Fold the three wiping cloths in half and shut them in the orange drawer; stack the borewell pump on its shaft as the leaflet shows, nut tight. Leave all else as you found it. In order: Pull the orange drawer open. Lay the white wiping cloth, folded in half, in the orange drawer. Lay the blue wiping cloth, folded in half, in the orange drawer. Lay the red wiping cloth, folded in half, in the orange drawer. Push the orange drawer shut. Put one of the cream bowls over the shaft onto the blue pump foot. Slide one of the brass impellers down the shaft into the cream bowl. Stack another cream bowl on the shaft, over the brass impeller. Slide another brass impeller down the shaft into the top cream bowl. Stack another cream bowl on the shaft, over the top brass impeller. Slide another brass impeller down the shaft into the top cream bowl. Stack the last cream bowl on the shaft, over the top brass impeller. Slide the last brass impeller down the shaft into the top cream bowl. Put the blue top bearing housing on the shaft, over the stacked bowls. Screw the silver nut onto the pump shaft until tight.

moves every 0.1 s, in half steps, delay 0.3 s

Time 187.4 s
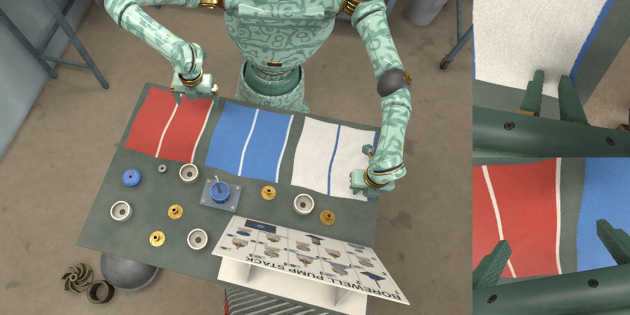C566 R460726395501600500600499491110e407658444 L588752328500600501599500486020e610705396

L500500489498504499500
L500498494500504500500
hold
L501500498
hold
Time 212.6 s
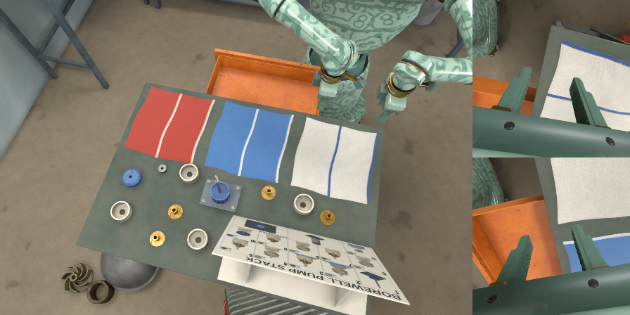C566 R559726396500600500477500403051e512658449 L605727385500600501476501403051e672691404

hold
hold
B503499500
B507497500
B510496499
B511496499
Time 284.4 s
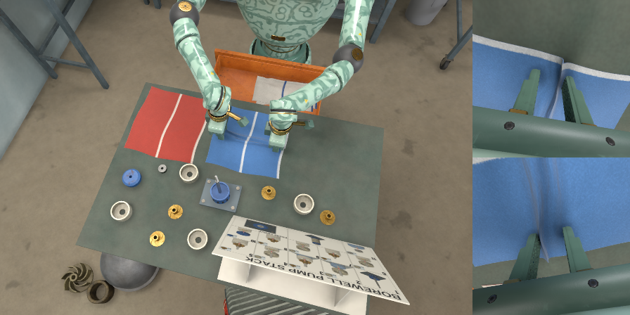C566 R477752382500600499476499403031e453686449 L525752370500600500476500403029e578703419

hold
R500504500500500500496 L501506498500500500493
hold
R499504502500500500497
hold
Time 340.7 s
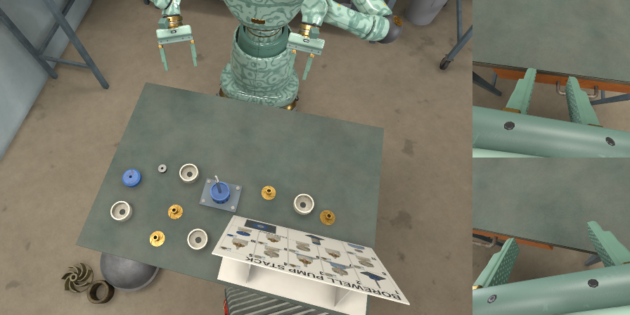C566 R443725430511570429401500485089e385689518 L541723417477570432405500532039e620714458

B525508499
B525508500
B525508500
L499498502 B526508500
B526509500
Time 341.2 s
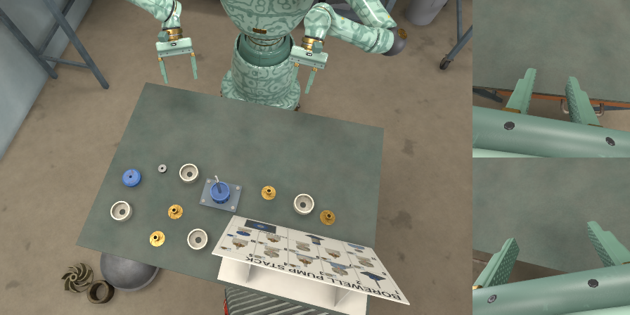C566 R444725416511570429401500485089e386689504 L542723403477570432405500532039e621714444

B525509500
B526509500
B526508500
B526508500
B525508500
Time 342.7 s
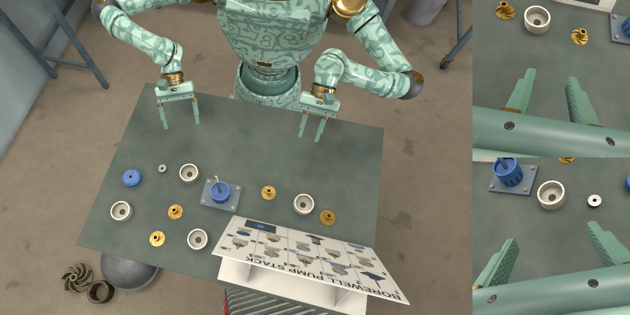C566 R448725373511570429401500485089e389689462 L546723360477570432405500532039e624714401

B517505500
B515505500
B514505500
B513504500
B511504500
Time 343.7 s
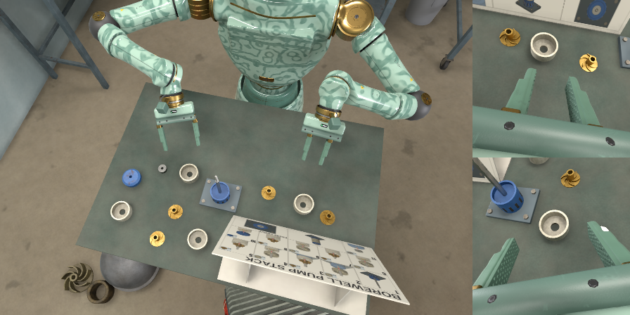C566 R449725356511570429401500485089e391689444 L547723342477570432405500532039e626714384

hold
B501500500
hold
hold
hold
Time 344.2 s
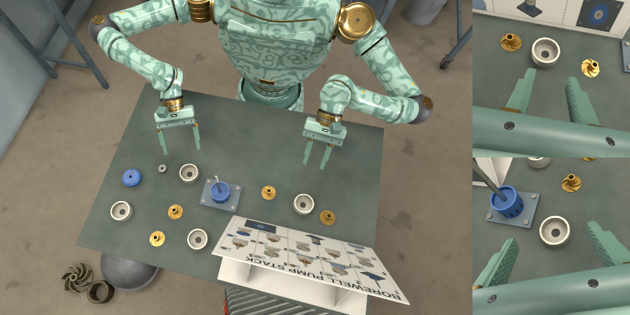C566 R449725353511570429401500485089e391689441 L547723339477570432405500532039e626714381

hold
hold
hold
R501504496500500500497
R503512492500500500494
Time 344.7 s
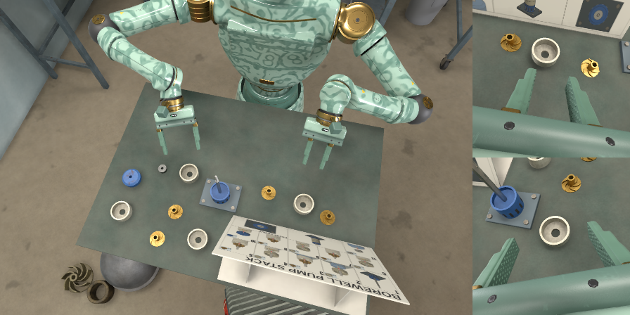C566 R449725353511570429401500485089e391689441 L547723339477570432405500532039e626714381

R503524484
R504534478500500500497
R505540474
R507542473
R506542477498498499500
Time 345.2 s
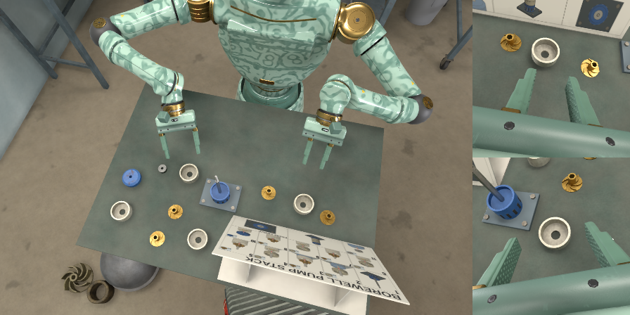C566 R449729350511570429401500485080e391690439 L547723339477570432405500532039e626714381

R504538482
R502534488
R501532492
R500528494
R501524496
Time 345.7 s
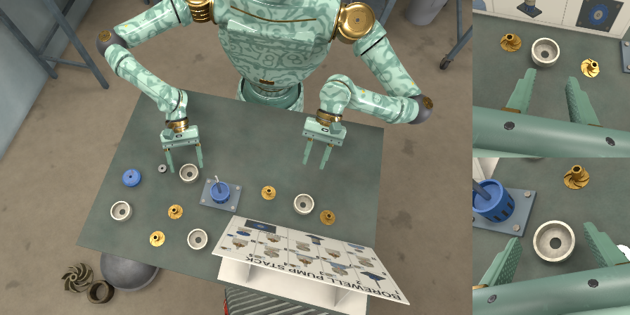C566 R451741344511570429401500484080e394696434 L547723339477570432405500532039e626714381

R501516496
R501508498
R500504500
hold
hold
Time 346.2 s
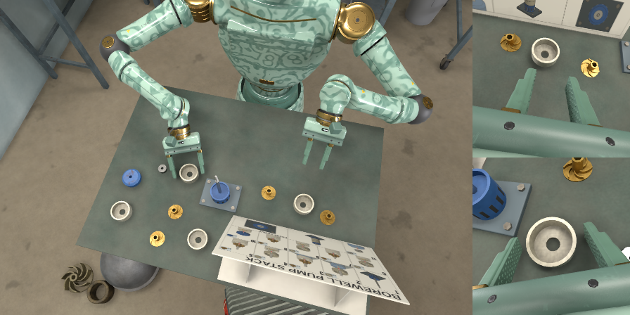C566 R451748342511569429401500484080e395701433 L547723339477570432405500532039e626714381

hold
R502498501500500500495
hold
R499500502
Re501492498
R500500500500502500490
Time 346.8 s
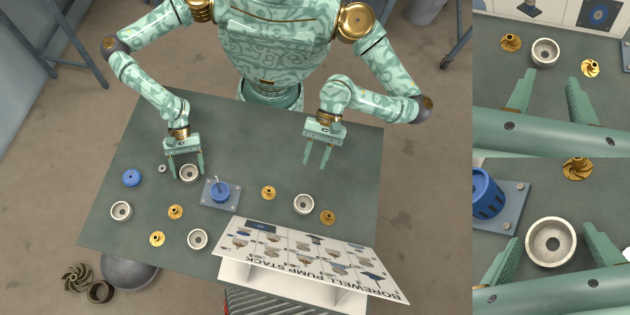C566 R451748342511570429401500484075e396701433 L547723339477570432405500532039e626714381

hold
hold
R499500502
R499500502500500500481
hold
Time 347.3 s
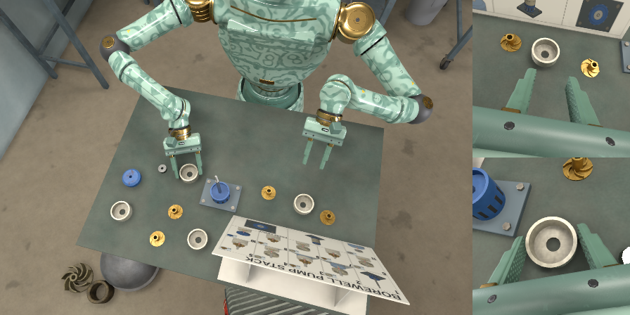C566 R451748342511570429401500485065e396700432 L547723339477570432405500532039e626714381

hold
hold
R499500502500500500490
R499500502500500500490
R500500500500500500490
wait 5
R499494502
R499486502
R502474501
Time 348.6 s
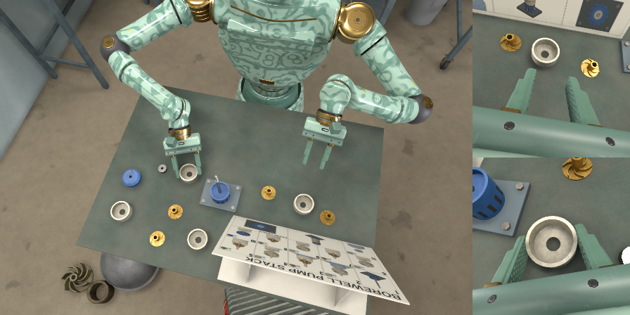C566 R451748342511570429401500485059e396700432 L547723339477570432405500532039e626714381

R502464501
R503452499500498500500
R505444498
R509436493500498500500
R515428488
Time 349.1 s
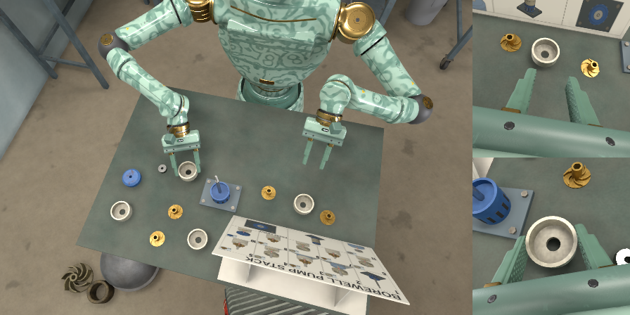C566 R451742342511569429401500485059e395698432 L547723339477570432405500532039e626714381

R518424485499496502500
R521422482e513456475
R522422480500496500500
R524424479500496500500
R528428476500496500500
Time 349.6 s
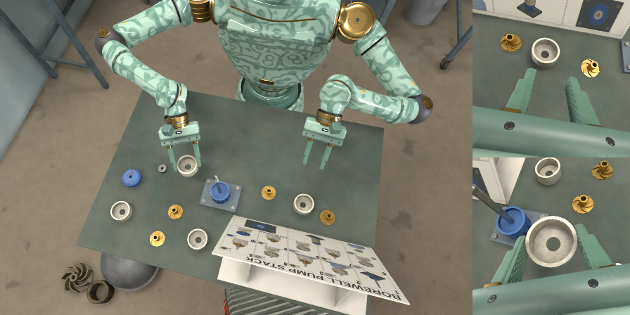C566 R454723338512569429402500482059e396690429 L547723339477570432405500532039e626714381

R528438474
R526450475
R524462479
R518474485
R512484489
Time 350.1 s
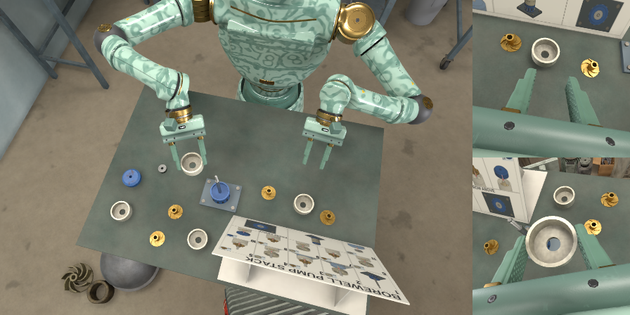C566 R461704331514570430402500480059e402679421 L547723339477570432405500532039e626714381

R506492496
hold
hold
R504500499
R511500498
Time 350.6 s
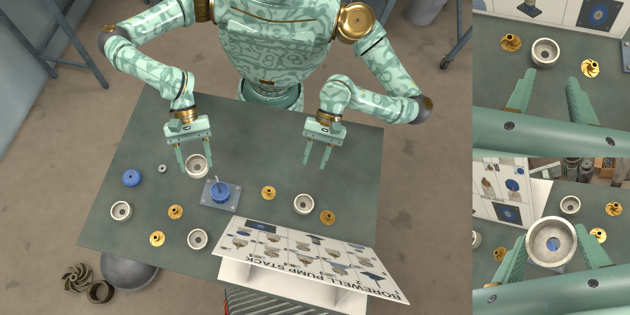C566 R465699328514569429402500480059e407676416 L547723339477570432405500532039e626714381

R519500494
R526502492
R531502490
R532502488
R531502490
R529502491
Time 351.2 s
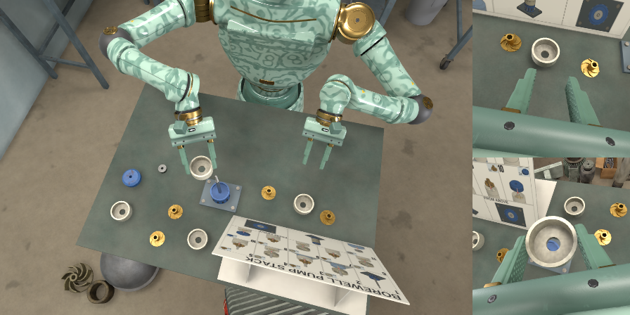C566 R469700327514569429402500480059e410676414 L547723339477570432405500532039e626714381

R522502493
R514500496
hold
R502498501
hold
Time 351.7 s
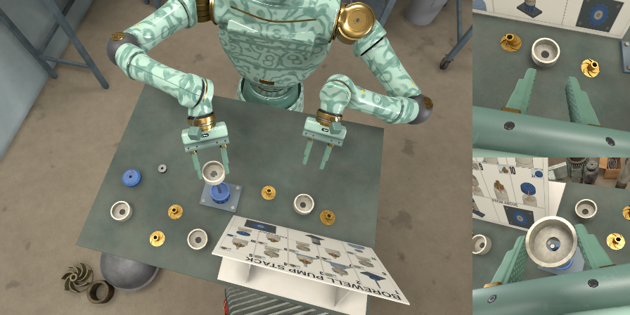C566 R477701323514569429402500480059e415675408 L547723339477570432405500532039e626714381

hold
R499500502
R499504502
R499508502
R499512502
R499518502
R499524502
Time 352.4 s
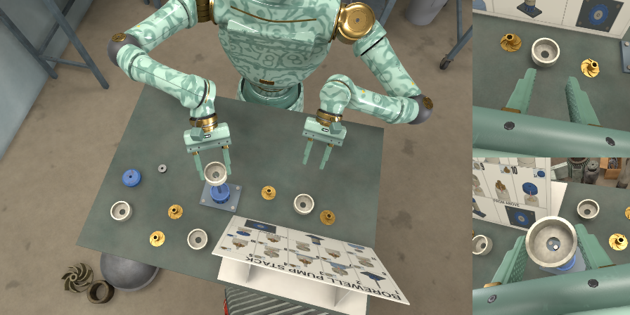C566 R477702323514569429402500480059e416676408 L547723339477570432405500532039e626714381

R499526502
R500528500
R500526500
R501522503
R501516503
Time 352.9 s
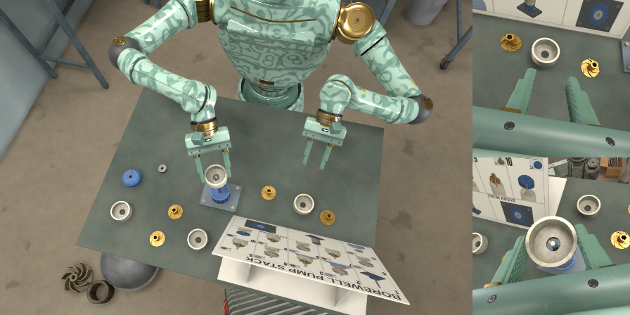C566 R477707323514569429402500480059e415679408 L547723339477570432405500532039e626714381

R499510502
hold
hold
hold
R502504501
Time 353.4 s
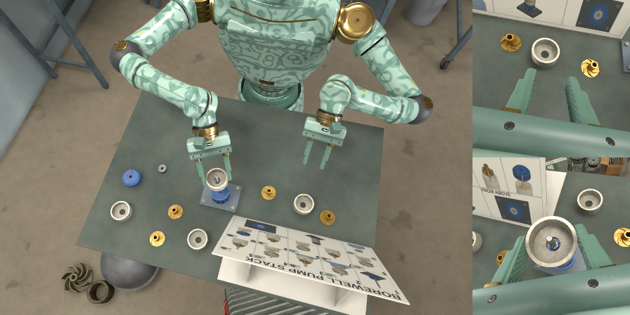C566 R477713323514569429402500480059e415682408 L547723339477570432405500532039e626714381

R502510501
R499516502
R499522502
R500532500
R502538501e500514500
R502538501
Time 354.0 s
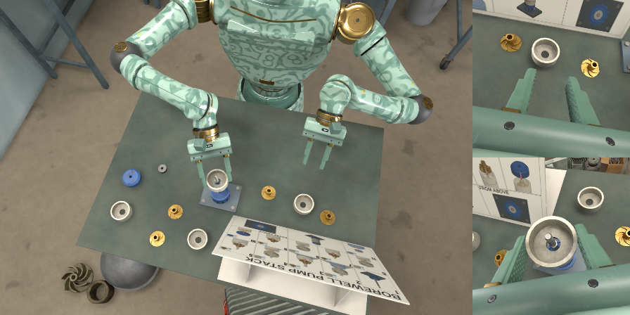C566 R477716323514569430402500480059e414683408 L547723339477570432405500532039e626714381

R501538503
R499538502
R499536502
R500530500
R499524502
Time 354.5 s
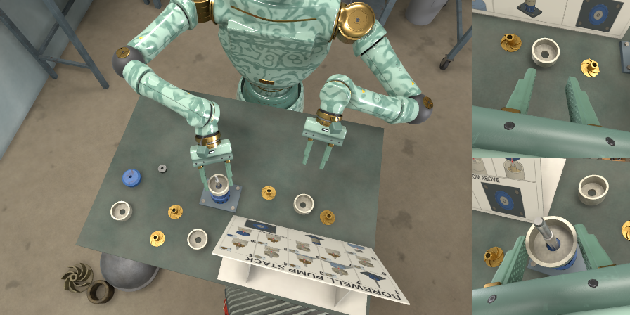C566 R477726323514569429402499480059e414688408 L547723339477570432405500532039e626714381

R500516500
R500512500
R501508503
R501504503
hold
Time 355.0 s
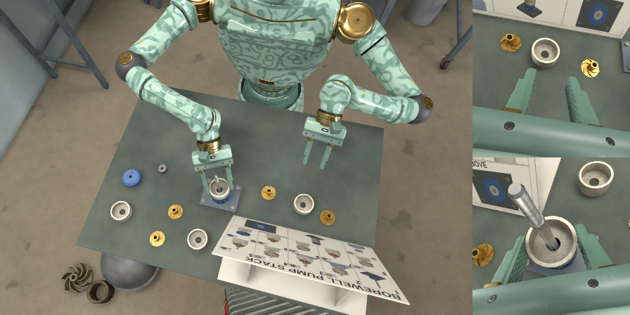C566 R477734323514569429402499480059e414693408 L547723339477570432405500532039e626714381

hold
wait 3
R499500502
R499502502
R500504500
R500504500
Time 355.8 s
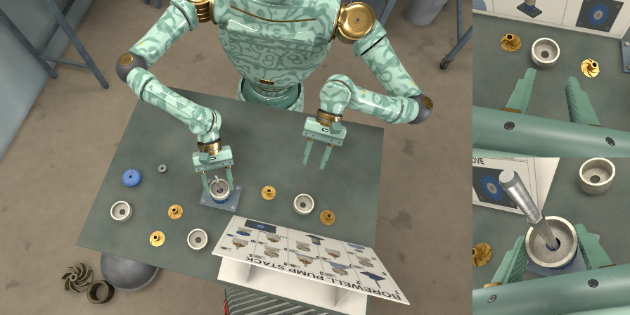C566 R477735323514570430402499480059e415694408 L547723339477570432405500532039e626714381

R499504502
R499506502
R502506501
R502504501
R502506501
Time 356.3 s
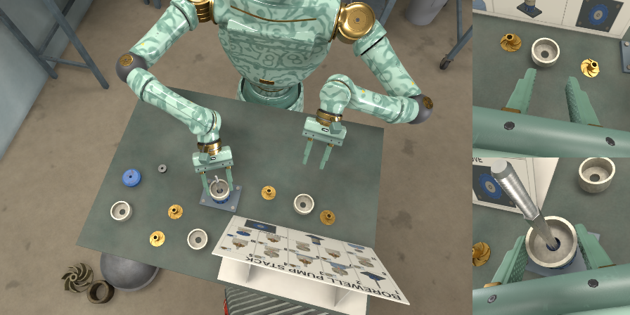C566 R477737323514569429402499480059e414695408 L547723339477570432405500532039e626714381

hold
R502508501
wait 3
R502506501
R502504501
R502502501
R502500501
R502496501
hold
R500496500
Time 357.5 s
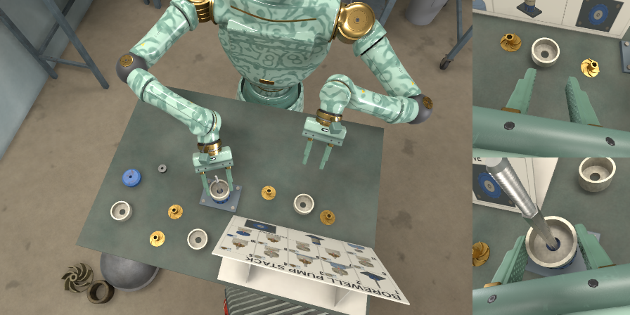C566 R477737323514569429402499480059e414695408 L547723339477570432405500532039e626714381

hold
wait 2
R502496501
hold
R502496501
R500496500
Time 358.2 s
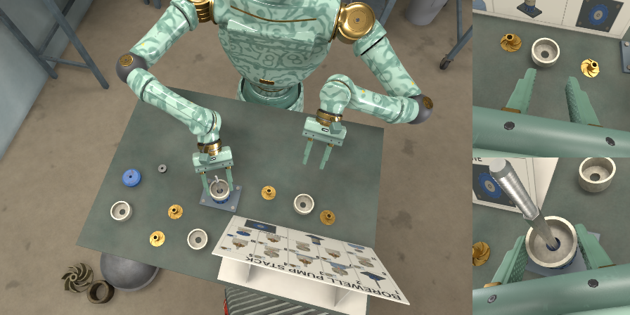C566 R477736323514570430402499480059e414695408 L547723339477570432405500532039e626714381

R500496500
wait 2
R499496502
R499494502
R499494502
hold
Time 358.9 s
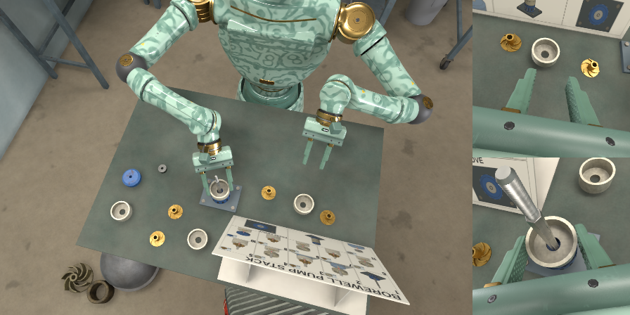C566 R477736323514569430402499480059e414694408 L547723339477570432405500532039e626714381

R502496501
R502498501
R500502500
R499504502
R499504502
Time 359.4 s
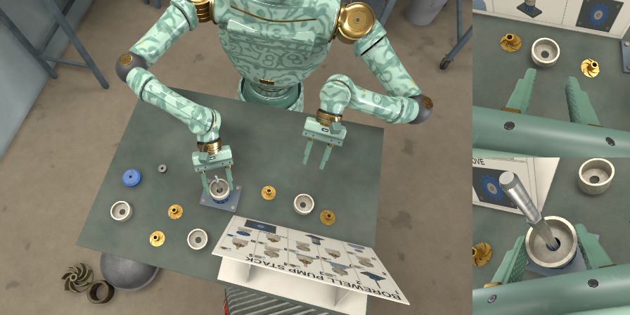C566 R477735323514570430402499480059e414694408 L547723339477570432405500532039e626714381

R499504502
R500504500
R502506501
R502508501
R502510501
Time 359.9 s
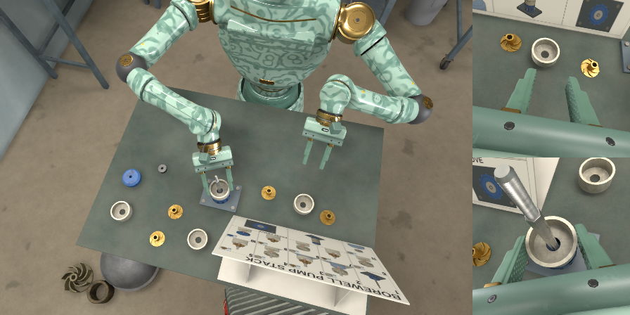C566 R477736323514569430402499480059e414695408 L547723339477570432405500532039e626714381

R500508500
R500510500
R500512500
R500514500
hold
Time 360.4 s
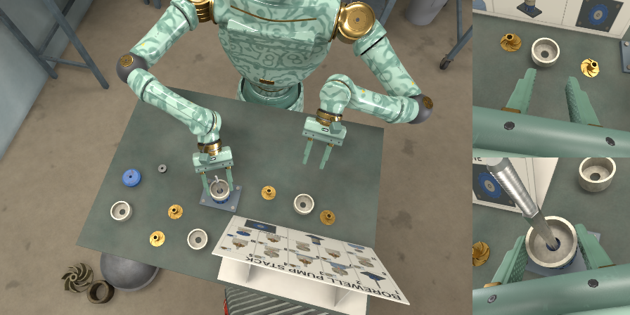C566 R477737323514569429402499480059e414695408 L547723339477570432405500532039e626714381

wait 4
R500510500
R500508500
R500504500
R500500500
R500498500
R500496500
R502494501
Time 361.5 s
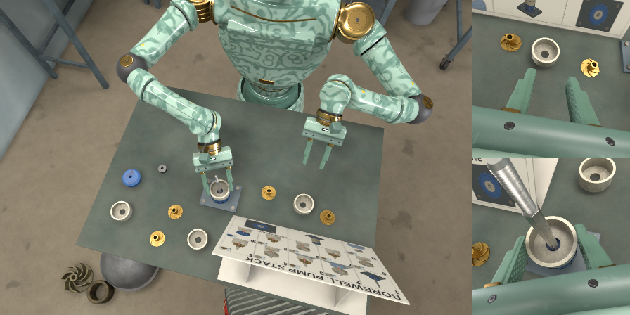C566 R477737323514569429402499480059e414696408 L547723339477570432405500532039e626714381

R502494501
hold
hold
R500494500
R500488500
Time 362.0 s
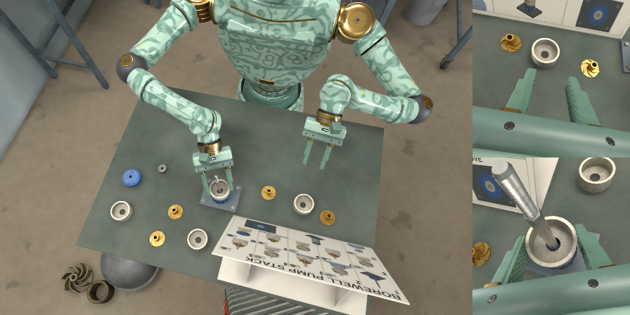C566 R477736323514570430402499480059e415695408 L547723339477570432405500532039e626714381

R499484502
R499480502
R499482502
R501488503
hold
R500502500
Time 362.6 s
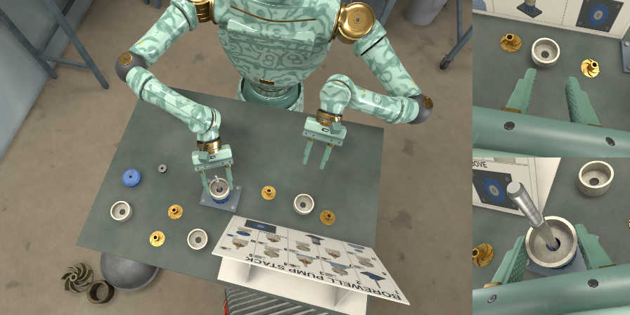C566 R477733323514569429402499480059e414693408 L547723339477570432405500532039e626714381

R500506500
R500510500
R499512502
R499512502
R500510500
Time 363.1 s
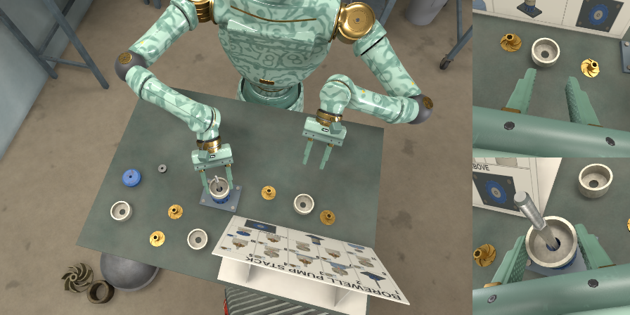C566 R477732323514569430402499480059e414693408 L547723339477570432405500532039e626714381

R500508500
R501508503
R501506503
R500504500
R500506500501500498500e500498500
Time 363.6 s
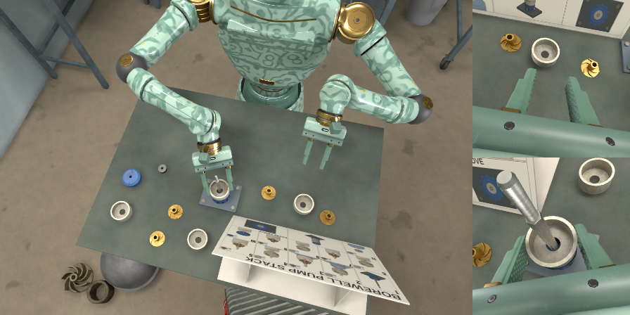C566 R477736323514570430402499480059e414695408 L547723339477570432405500532039e626714381

R500508500
hold
R502506501
hold
hold
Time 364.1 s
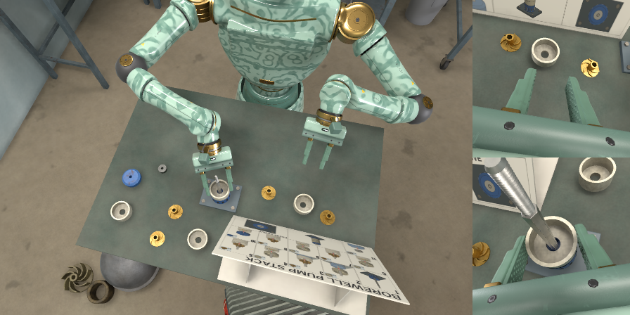C566 R477737323515569429402500480059e414695408 L547723339477570432405500532039e626714381

hold
R500504500
R500502500
R502500501503500499510
hold
R502498501500500500518
hold
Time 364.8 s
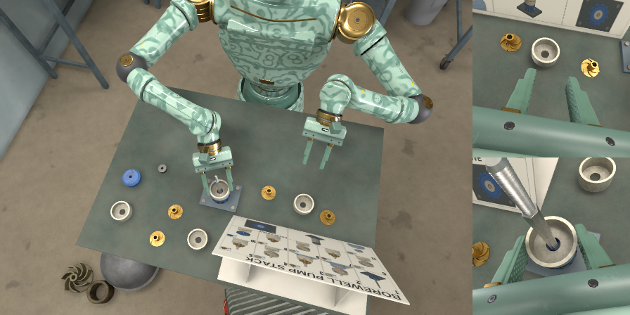C566 R477737323514569429402500480059e414695408 L547723339477570432405500532039e626714381

hold
R498496506 L496500499
R496492511 L492504497500502500500
R495484521 L487506495500504500500
R494476530 L481508493500506500500
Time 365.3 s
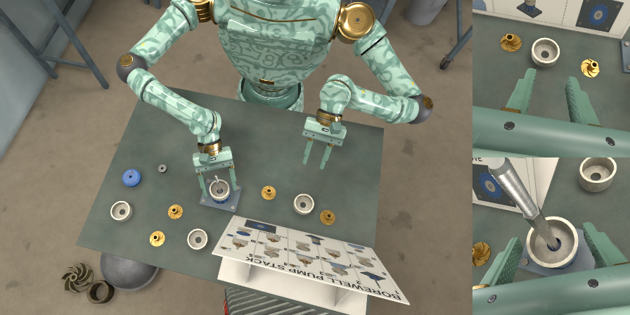C566 R477737323514569430402500480078e415695408 L547723339477570432405500532039e626714381

R490472535 L474510491500508500500
R482470538 L467514486497510501500
R470472536500502500500 L459518483497510501500
R455474533500506500500 L450520485500512500500
R437476529502508501500 L440524483500514500500
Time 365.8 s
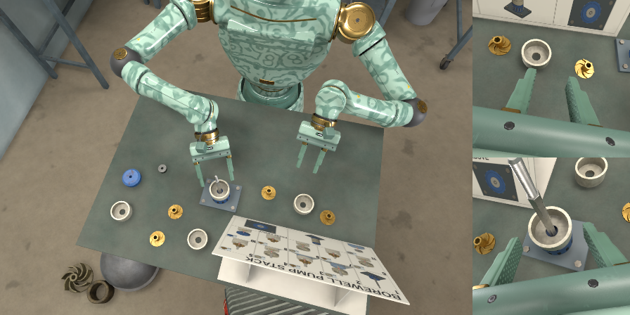C566 R475731331515569429402500480078e410692412 L542725337473570434407500537039e623716380

R426478525502510501500 L433526479499516502497
R419480518500510500500e462484554 L433528479499514502500
R417482513500510500500 L439526481497514501500
R417490500500510500500 L452520485498512499500
R420496487500510500500 L468516489500508500500
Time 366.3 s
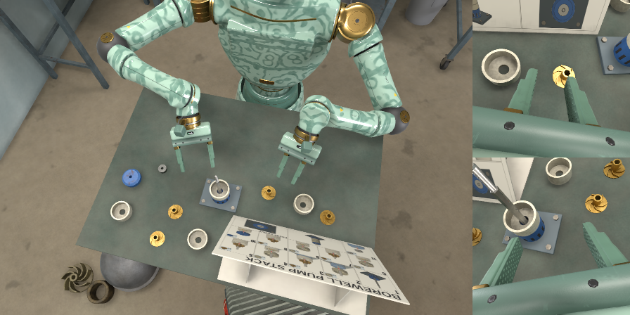C566 R460725339510569429401500487078e400688423 L526732331465570438413500548036e612722377

R423504473500508500500 L481512493
R424508463500506500500 L492510497
R424510458500506500500 L497506497
R422510456499506502500 L499506497
R422510456499506502500 L499506497
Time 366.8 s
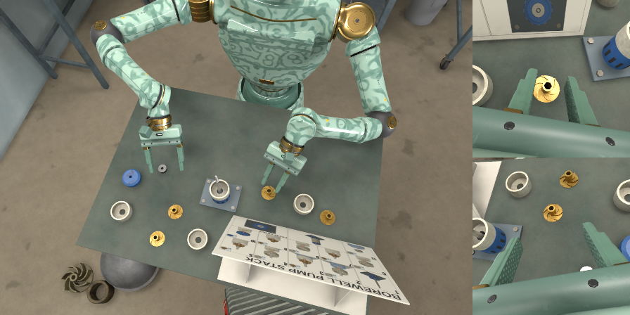C566 R437724335504569428400500495078e394688434 L516738328461570440416500555036e604726375

R426508457500508500500 L499506497
R424508456500508500500 L498508499
R425510459500506500500 L498508499
R434510464498506499500 L499506497
R444506467497506501500 L499504497
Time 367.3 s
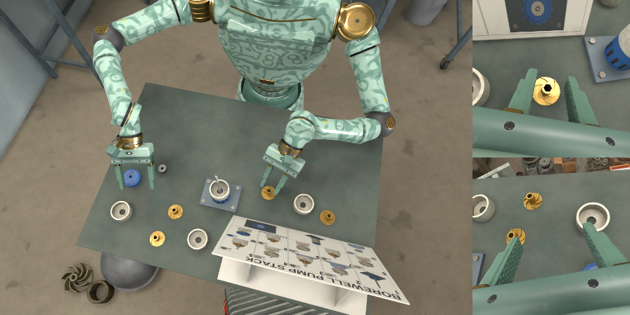C566 R415727323499570428400500501078e395690432 L516740327461570440416500555036e603727376

R459504477
R477502486500502500500 L500500500
R489500494
hold
hold
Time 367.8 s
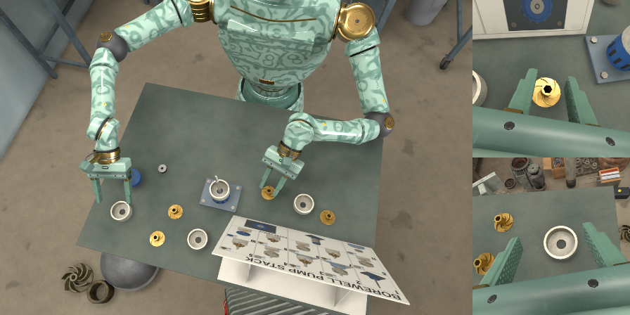C566 R400729315496570428400500505078e398692427 L515741326461570440416500555036e603727376

L502502501
L502506501
L501512503
L501516503
L501518503
L501520503
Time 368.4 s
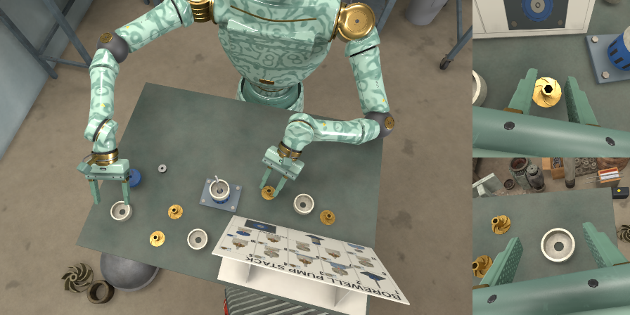C566 R399729315496570428400500506078e398692426 L515742326461570440416500555036e603728376

L501514503
L501508503
hold
L499500502
L499498502500500500495
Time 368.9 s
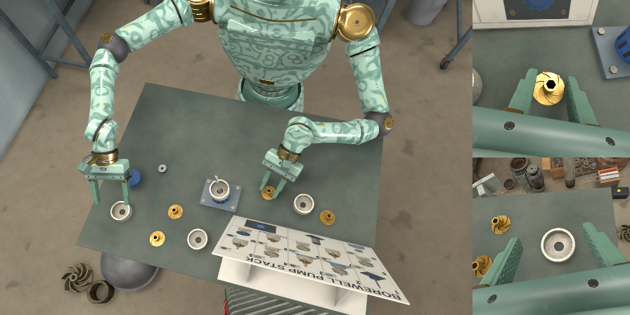C566 R399729315496570428400500506078e398692426 L516747327461570440416500555036e604730378

hold
hold
hold
L500500500499500502487
hold
